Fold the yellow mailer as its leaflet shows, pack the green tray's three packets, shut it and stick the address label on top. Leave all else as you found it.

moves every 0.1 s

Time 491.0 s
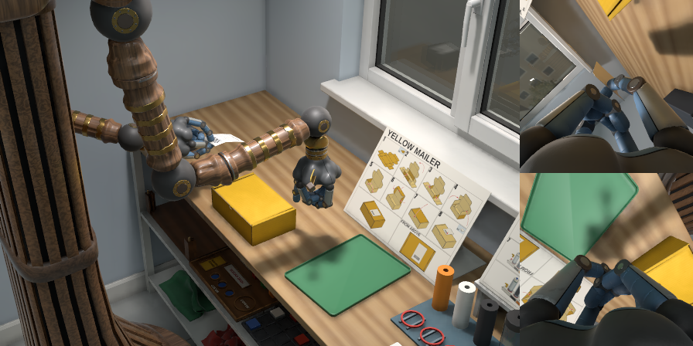C533 R538807673505600493446509584067t500516647i474498610m500603681r525512613e445747627 L461793748577534554478593472000t500515677i475506613m500502669r525491614e307734726

L536501450498503504500e535518493
L536502450499503504500
L535502450499503505500
L535502451499503505500
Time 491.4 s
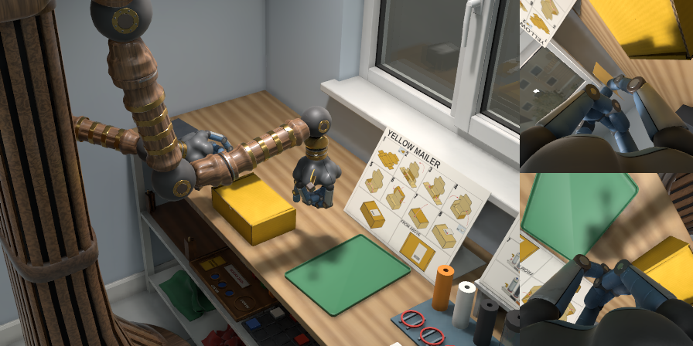C533 R538807673505600493446509584068t500516648i474498610m500603681r525512613e445747627 L477794726577540550470591472000t500515678i475506613m500502669r525491614e324742723

L534502452500503506500
L532502455501503507500
L526502463500502506500
L518501473500502504500
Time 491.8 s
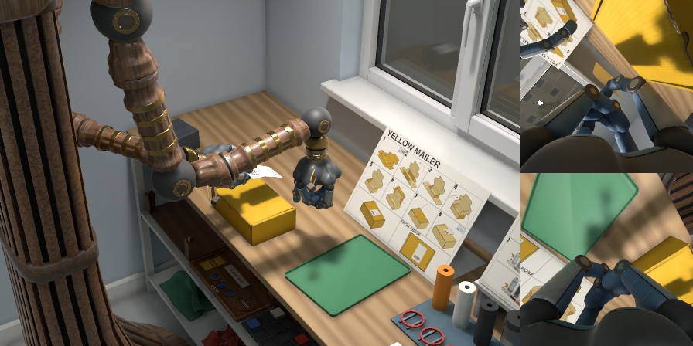C533 R538807673505600493446509584067t500516647i474498610m500603681r525512613e445747627 L491795708575546548462589475000t500515678i475506613m500502669r525491614e344747719

L509500486
hold
hold
hold
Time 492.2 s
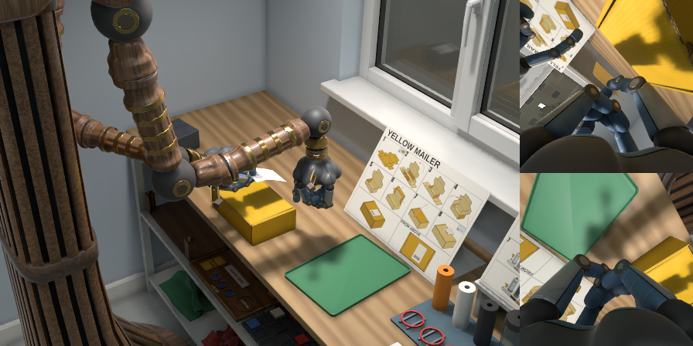C533 R538807673505600493446509584068t500516647i474498610m500603681r525512614e445747627 L492796706575547548461589475000t500515677i475506613m500502669r525491614e348748719

hold
L499499500
hold
L498499501
hold
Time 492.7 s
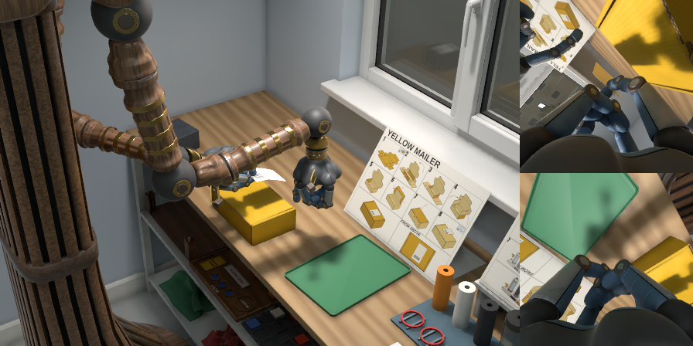C533 R538807673505600493446509584068t500516647i474498610m500603681r525513613e445747627 L492795706575547548461588475000t500515677i475506613m500502669r525491614e347748719

hold
hold
R493496506496500498500 L496508498
R487492513493499495500 L493518495
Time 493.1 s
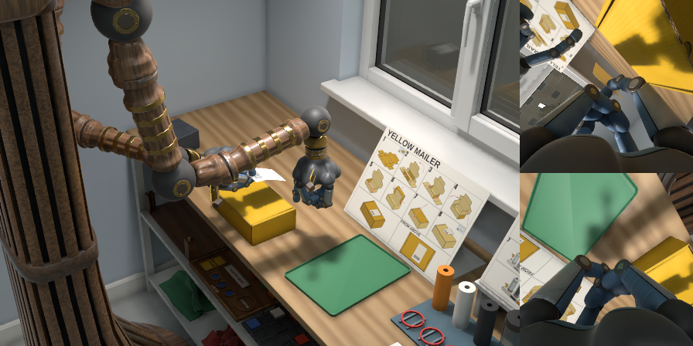C533 R537806673506599491446511583067t500516647i474498610m500603682r525512613e444747627 L492797706575547548461588475000t500515677i475506613m500502669r525491614e347748719

R481488520490498493500 L491523494
R477487524488498492500 L491523495
R479489522489498493500 L494522497
R483493517492499495500 L497518498
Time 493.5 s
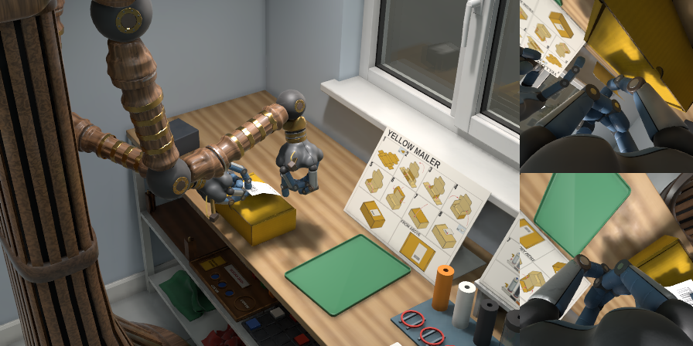C533 R529801682517595476446530579068t500516648i474498610m500603682r525513614e441747629 L489807704575546548461589475000t500515677i475506613m500502669r525491614e348748718

R485499515495500497500 L499510499
R483504517
R479508521
R476511523
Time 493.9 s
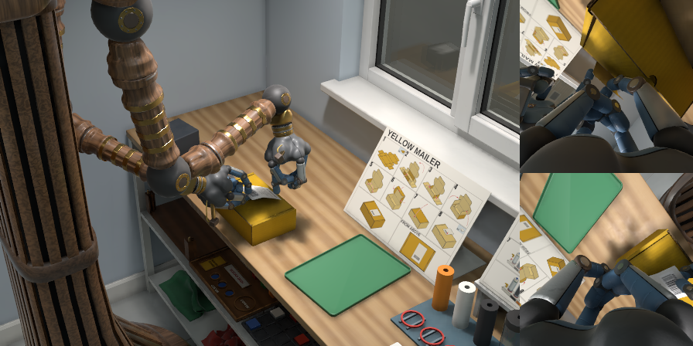C533 R523802688520594471447535577067t500516647i474498610m500603682r525512613e441747631 L489810704575546548461589475000t500515678i475506613m500502669r525491614e349748718

R482514517
R490516507
R496516501
R498515499
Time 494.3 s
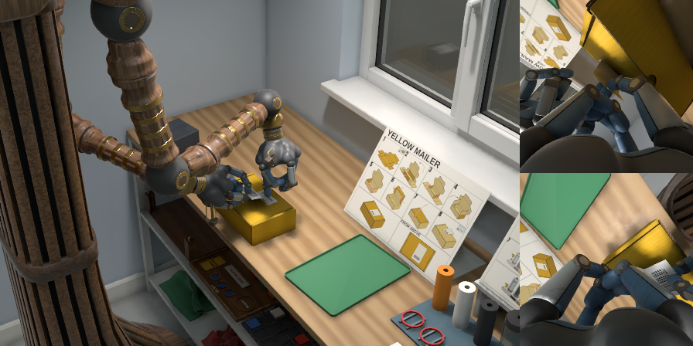C533 R517809695520594472447534577067t500516648i474498610m502602682r525513614e440747631 L489810704575547548461588475000t500515678i475506613m500502669r525491614e349748718

R498511498
R498509497498500499500
R499508498
hold
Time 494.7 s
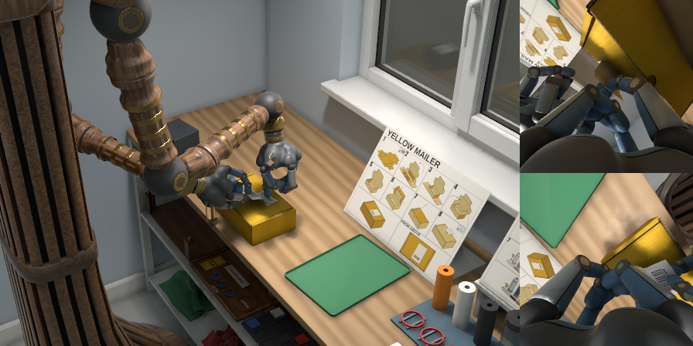C533 R517810695517595476445530578064t500516647i474498610m501600682r525513614e440747631 L489810704575547548461588475000t500515678i475506613m500502669r525491614e349748718

Rm500503499 Lt500510500m500488507
Lt500511502m500494501
Rm500502500 Lt500511502
Lt500511502m500494501
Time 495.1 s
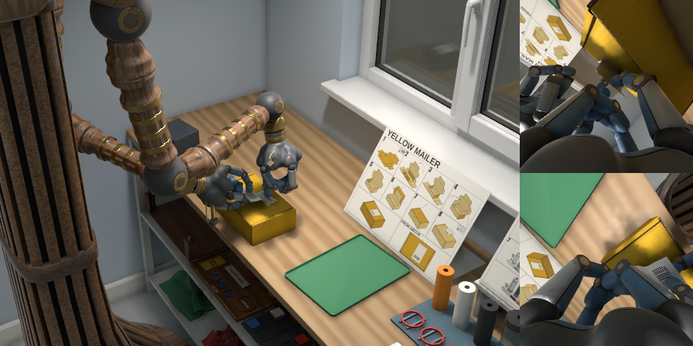C533 R517810695517596476445530578064t500516647i474498610m501600682r525512614e440747631 L489810704575547548461589475009t500525679i475506613m500497671r525491614e349748718

Lt500511501m500491503
Lt500510501m500490504
Lt500504500m500490504
Rm500501500 Lm500489504
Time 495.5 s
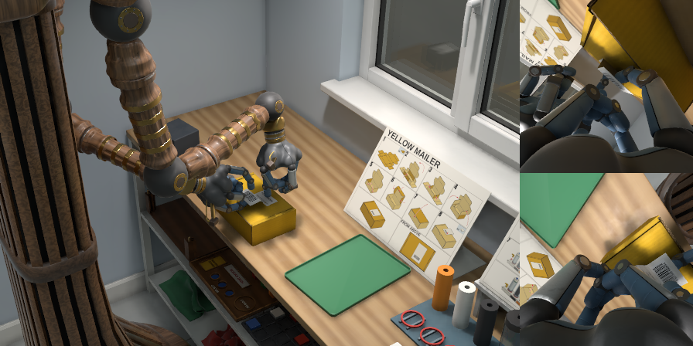C533 R517810695517596476445530578063t500516647i474498610m502599682r525513614e440747631 L489810704575547548461589475028t500535680i475506613m500487674r525491614e349748718

Lm500489504
hold
hold
hold
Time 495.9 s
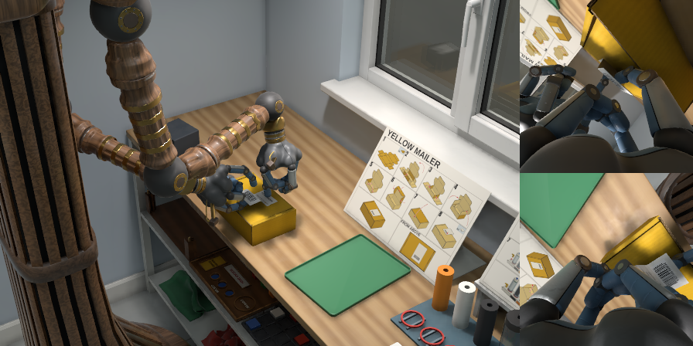C533 R517810695517596476445529578063t500516647i474498611m502599682r525512613e440747631 L489810704575547548461588475038t500534679i475506613m500477678r525491614e349748718

L491497495
L483493490
L476492487t500502500
L470492488500500501500
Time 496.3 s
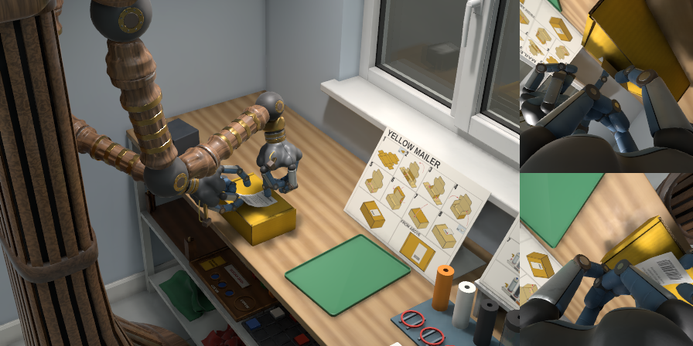C533 R517810695517596476445529578064t500516648i474498610m502599682r525513614e440747631 L482808700575547547461588475040t500535679i475506613m500476678r525491614e344747719

L463490504498499503500e468494509
L458488521496499506500e455490513
L458488531496500507500
L461488534496500507500m500499501
